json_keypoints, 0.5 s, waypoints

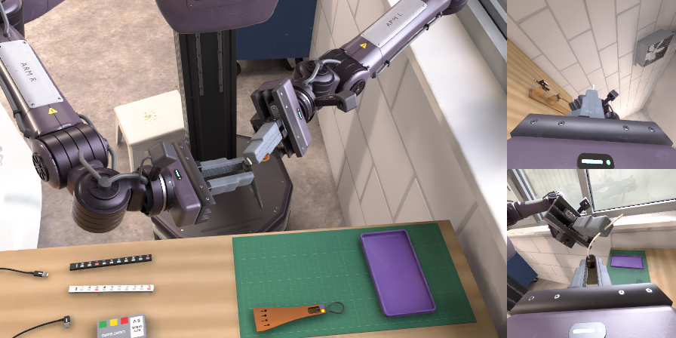R 602 -97 268, -20 94 -26, 98 17 -13, 17. L 628 -85 332, 71 -68 16, -46 -27 85, 0. Camera 1047 -225 836, -60 20 -77, 29 96 3
{"right": {"points": [626.0, -210.1, 299.5, 584.2, -99.9, 270.3, 620.1, -93.6, 265.6]}, "left": {"points": [542.3, -3.0, 312.5, 623.3, -87.5, 340.6, 632.4, -82.1, 323.6]}}

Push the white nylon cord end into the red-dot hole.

{"right": {"points": [626.7, -210.7, 299.6, 592.9, -99.1, 269.8, 612.7, -95.6, 267.1]}, "left": {"points": [538.0, -12.6, 342.2, 634.4, -84.3, 333.2, 633.8, -79.9, 313.7]}}
